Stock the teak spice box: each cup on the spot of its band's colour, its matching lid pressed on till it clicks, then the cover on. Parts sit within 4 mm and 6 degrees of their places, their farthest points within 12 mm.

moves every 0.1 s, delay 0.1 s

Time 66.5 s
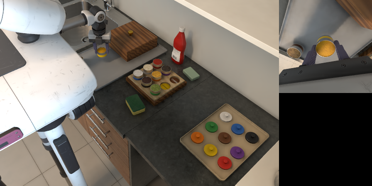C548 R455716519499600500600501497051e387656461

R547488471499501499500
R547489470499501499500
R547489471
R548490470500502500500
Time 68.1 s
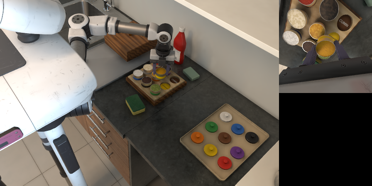C548 R532712473500600499600500491051e443651483

R508502495
hold
R500500500
hold
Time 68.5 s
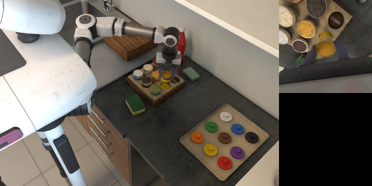C548 R535712471500600500600500490051e446651483

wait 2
R500505500
R500511501
R501519501
R501524500
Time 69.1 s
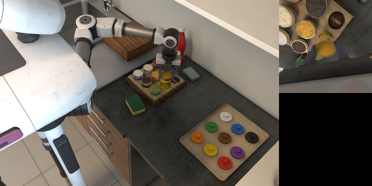C548 R535715471500600500600500490051e446653483

R500523500
R500517500
R500511500
R500507500500500500517
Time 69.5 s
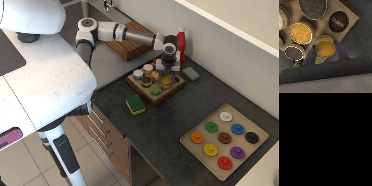C548 R535724471500600500600500490051e447657484

R500504500
hold
hold
hold
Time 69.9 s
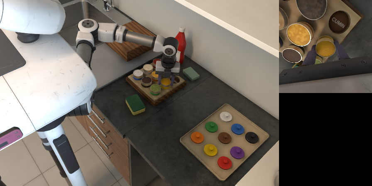C548 R535725471500600500600500490051e447657484

hold
hold
hold
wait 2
R500494500
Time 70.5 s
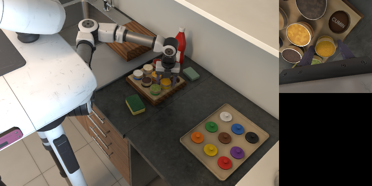C548 R535725471500600500600500490068e447657484

R499487500
R498476501
R496469502
R488468505
